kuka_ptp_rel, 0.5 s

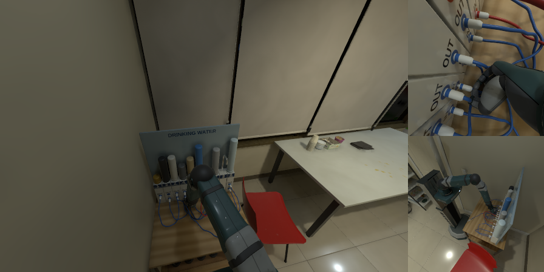R joints -16 71 92 -6 133, 625 183 828, 54 62 -57, -9 -63 -77, 0, tips 17 36 106, 19 51 108, 6 45 63. Torso joints 802. Camera 24 157 1775, 83 -16 -54, -19 -98 0

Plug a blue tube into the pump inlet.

PTP_REL {A1 0.39, A2 0.96, A3 -3.16, A4 2.30, A5 -0.33}
